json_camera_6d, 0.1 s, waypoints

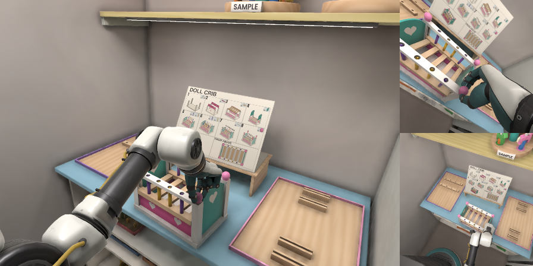R -5 167 670, -4 91 40, 51 -33 80, 18, tips 15 29 124, 24 62 125, 6 62 126, -10 40 61, -21 39 55. Base. Camera 601, 3 -92 -40
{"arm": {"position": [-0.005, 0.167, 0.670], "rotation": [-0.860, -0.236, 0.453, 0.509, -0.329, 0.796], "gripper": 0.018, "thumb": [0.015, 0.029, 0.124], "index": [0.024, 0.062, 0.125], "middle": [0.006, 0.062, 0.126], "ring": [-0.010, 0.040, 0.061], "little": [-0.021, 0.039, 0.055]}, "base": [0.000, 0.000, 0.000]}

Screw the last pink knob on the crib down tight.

{"arm": {"position": [-0.006, 0.167, 0.669], "rotation": [-0.502, -0.360, 0.786, 0.864, -0.168, 0.475], "gripper": 0.003, "thumb": [0.017, 0.041, 0.121], "index": [0.023, 0.055, 0.123], "middle": [0.006, 0.053, 0.122], "ring": [-0.010, 0.040, 0.058], "little": [-0.021, 0.040, 0.054]}, "base": [0.000, 0.000, 0.000]}
